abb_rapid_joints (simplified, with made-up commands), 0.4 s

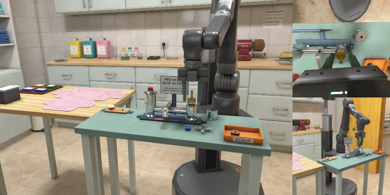R joints 34 22 91 0 67 165, 375 -292 917, 0 0 -100, 33 94 0, 46. Torso joints 328. Camera 1239 -562 1175, -96 10 -27, 11 99 -3
MoveAbsJ [34.0,21.6,91.2,0.0,67.3,165.3], v10, fine, tool0;
g_MoveTo 46.4;
Set_torso [327.9];

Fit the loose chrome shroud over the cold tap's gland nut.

MoveAbsJ [32.9,17.4,87.4,-0.1,75.3,124.2], v150, fine, tool0;
g_MoveTo 60.4;
